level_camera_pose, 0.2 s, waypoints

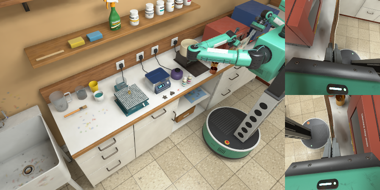R 991 958 1546, -44 84 -30, -57 -1 82, 2. L 819 973 1425, 58 70 41, 58 0 -82, 2. Camera 2081, 0 75 66, 100 0 0
R748739636456584470443499582002 L705743606558570541558500418002

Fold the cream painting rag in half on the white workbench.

R748744637456585470443500582000 L704747607558571541558500418000
